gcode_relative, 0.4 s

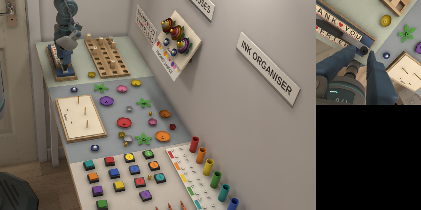R 432 -62 947, 1 0 -100, 3 -100 0, 34. Base. Camera -222 -1349 1886, 54 57 -62, 79 -60 13

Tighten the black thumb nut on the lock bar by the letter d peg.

G91 G1 X-44.7 Y6.3 Z66.5 A0.0 B0.2 C-0.5 S89.8
